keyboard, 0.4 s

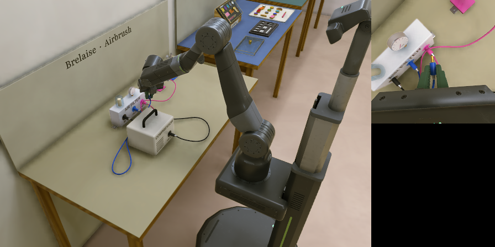R -172 880 1293, -18 92 35, 93 4 37, 12. Base. Camera 998, 0 63 78, 100 -1 0

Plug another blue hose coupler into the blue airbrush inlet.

> d48 r8 w76 i1 q5 l1 x12
